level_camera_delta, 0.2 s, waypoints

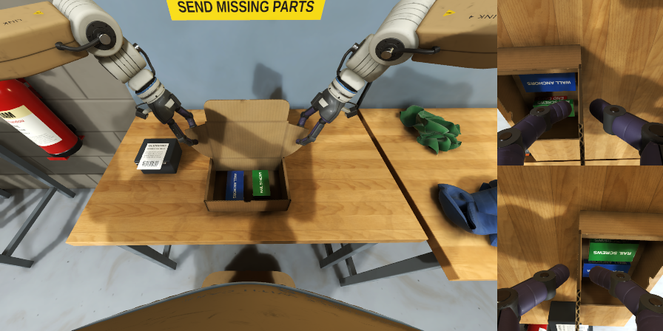R 148 384 399, -42 91 0, 1 0 -100, 18, tips 0 -18 146, 0 16 146. L -157 384 396, 42 91 0, -1 0 100, 16, tips 0 17 146, 0 -16 146. Base. Head 0 53. Camera 559, 0 80 60, 100 0 0

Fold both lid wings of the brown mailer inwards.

R501500501500500500502t500499500i500502500 L500500500500500500504t500502501i500497501 B500500500
